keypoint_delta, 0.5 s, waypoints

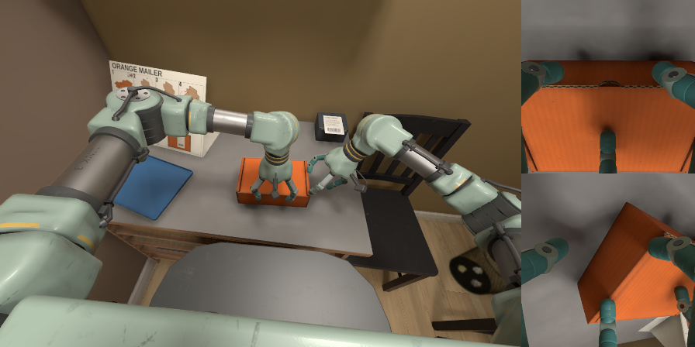R 186 537 384, -40 92 3, -91 -40 7, 80, tips 0 -48 146, 42 24 146, -42 24 147. L 40 529 347, 0 100 -1, -90 0 -44, 90, tips 0 52 147, 45 -26 147, -46 -27 145. Base. Head 5 52. Camera 614, 0 79 61, 100 0 0

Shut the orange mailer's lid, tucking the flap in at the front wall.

R511476500481489501533517496t500519500i484491500m514493500 L500460503527498507471500479t500482500i485509500m515509501 B500500500 E501500
